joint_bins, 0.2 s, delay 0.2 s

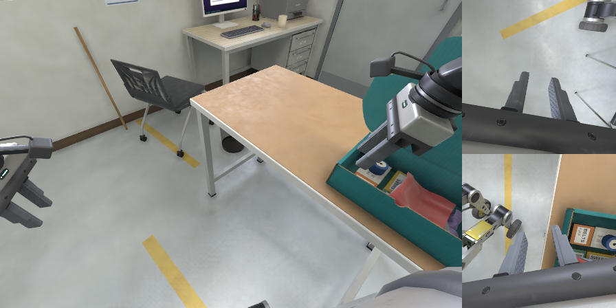R joints 91 103 -77 135 103 -86 -12, 287 -344 198, 17 18 -97, 71 -71 -1, 36. L joints 106 63 -109 117 94 -82 -44, 389 265 133, 1 0 -100, -99 12 -1, 30. Torso joints 391. Base. Head -17 46. Camera 117 -24 465, 67 -21 -72, -30 -96 0

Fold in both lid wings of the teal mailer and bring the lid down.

137 129 121 129 127 126 130 83 128 128 128 128 128 128 128 69 128 131 127 105 128 128
